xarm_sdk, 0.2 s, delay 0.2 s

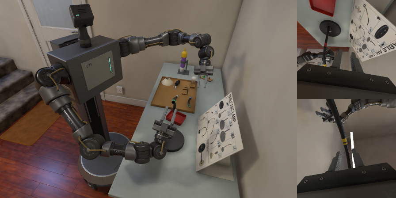R 583 44 298, -12 75 65, -97 -24 10, 34. L 623 348 298, 27 -65 -71, 96 24 15, 27. Base. Camera 858 -533 863, -46 64 -62, 81 59 0
right.set_servo_cartesian([583.4, 44.1, 298.1, 8.6, 48.8, 110.4])
right.set_gripper_position(263)
left.set_servo_cartesian([623.0, 347.8, 297.6, 168.1, 43.6, 95.5])
left.set_gripper_position(206)
base.move(0.0, 0.0, 0.0)

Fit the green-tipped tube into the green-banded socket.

right.set_servo_cartesian([583.4, 44.2, 298.2, 8.6, 48.8, 110.4])
left.set_servo_cartesian([584.7, 449.7, 219.0, 174.6, 20.2, 95.3])
base.move(0.1, 0.0, 0.0)
